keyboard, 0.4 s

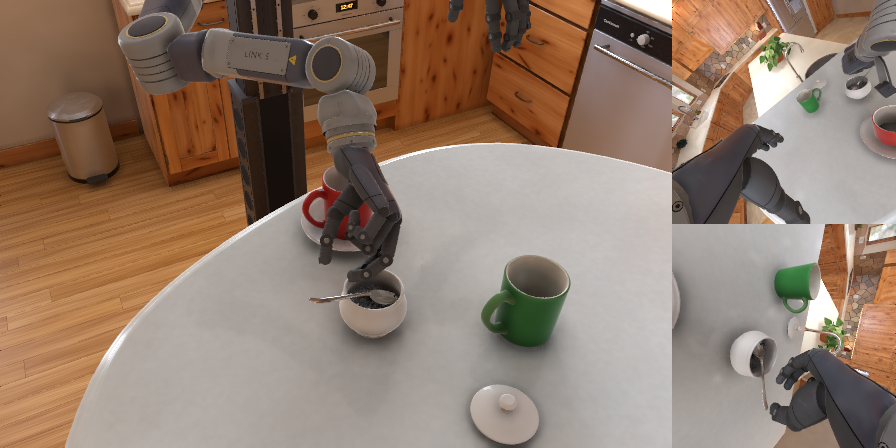R 4 521 543, -48 70 -53, 86 26 -44, 26, tips 15 26 125, 24 67 126, 6 67 126, -10 40 66, -22 39 59. L 205 367 883, 0 100 0, -44 0 90, 96, tips 15 12 123, 21 -106 124, 4 -106 125, -13 -107 122, -28 -104 102. Camera 640, -1 64 76, 100 1 0

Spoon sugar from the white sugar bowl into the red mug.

R> a9 r6 w2 k5 q19 j20 x10 thumb 0 5 -1 index 0 -4 -1 middle 0 -4 -1 ring 0 0 -1 little 1 1 -1
